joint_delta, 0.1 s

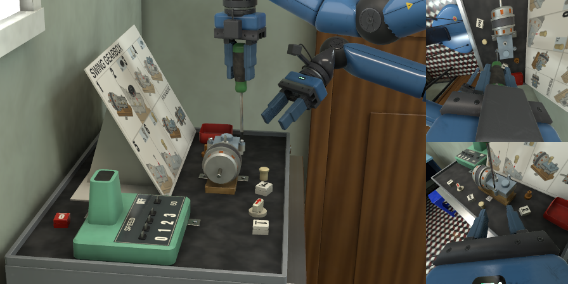R joints 12 2 101 51 -76 116, 556 -148 99, 53 65 -54, 78 -63 0, 42. L joints -28 55 54 0 -112 102, 628 -74 218, -5 3 -100, 96 -27 -5, 30. Torso joints 845. Base. Camera 428 1333 596, 17 -92 -35, -98 -18 2

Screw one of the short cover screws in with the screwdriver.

L500499503501500788470 B500500500
